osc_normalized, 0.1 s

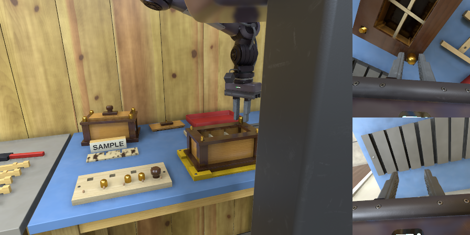R 438 -336 169, 0 1 -100, 100 6 0, 48. L 410 -96 122, -1 0 -100, 80 60 0, 26. Base. Camera -297 173 351, 95 -6 -29, -8 -100 -4

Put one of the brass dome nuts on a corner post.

[0.002, -0.002, -0.001, 0.000, 0.000, 0.000, 0.13, 0.000, 0.000, 0.000, 0.000, 0.000, 0.000, 0.46, 0.000, 0.000, 0.000]
